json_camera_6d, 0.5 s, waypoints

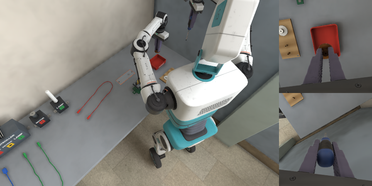R 367 -492 1129, 3 53 85, -13 -84 53, 29. L 136 -330 1190, 1 52 85, -71 -59 38, 14. Base. Camera 1006, -2 -53 -85
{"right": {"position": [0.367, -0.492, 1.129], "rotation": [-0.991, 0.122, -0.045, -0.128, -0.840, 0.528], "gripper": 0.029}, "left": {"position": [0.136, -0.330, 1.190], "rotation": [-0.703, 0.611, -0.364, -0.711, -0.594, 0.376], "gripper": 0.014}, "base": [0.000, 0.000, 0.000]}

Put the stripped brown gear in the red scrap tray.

{"right": {"position": [0.368, -0.492, 1.129], "rotation": [-0.992, 0.121, -0.045, -0.127, -0.840, 0.527], "gripper": 0.000}, "left": {"position": [0.139, -0.287, 1.257], "rotation": [-0.704, 0.610, -0.364, -0.710, -0.595, 0.377], "gripper": 0.010}, "base": [0.000, 0.000, 0.000]}
